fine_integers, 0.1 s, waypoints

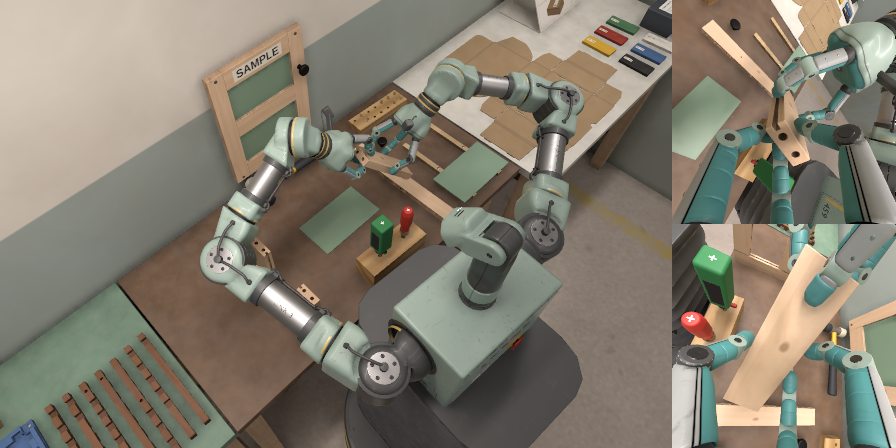R 445 -164 257, 11 71 -70, 99 -16 -1, 56, tips 0 -46 147, 22 22 144, -22 22 144. L 444 -97 302, -14 -69 -71, -13 -70 70, 13, tips 0 21 146, 6 -9 141, -6 -9 141. Base. Camera -126 426 1233, 43 -32 -84, -64 -77 -3
44504,-16403,25686,-19081,-16196,-7931,5567,0,-4577,14710,2203,2181,14448,-2188,2157,14424,44386,-9742,30169,23557,-2188,-987,1281,0,2079,14566,637,-921,14064,-636,-927,14095,0,0,0

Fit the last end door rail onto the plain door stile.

44486,-16457,25726,-19078,-16185,-7925,6843,0,-5462,14653,3484,2658,14498,-3362,2575,14475,44396,-9659,30258,23577,-2189,-977,0,0,-318,13364,-64,681,13376,206,626,13295,31,31,-5
